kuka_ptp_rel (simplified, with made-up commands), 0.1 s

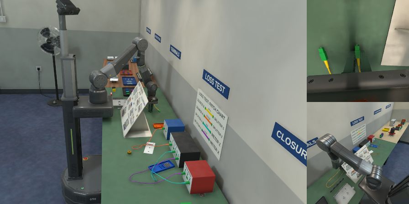R joints -19 60 97 0 23 101, 502 81 13, 0 0 -100, -99 -13 0, 10. Torso joints 544. Base. Camera 100 -1841 923, 20 90 -39, 98 -19 6

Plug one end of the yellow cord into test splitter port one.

PTP_REL {A1 0.01, A2 -1.83, A3 0.51, A4 -0.03, A5 1.30, A6 0.02}
GRIP(0.0)
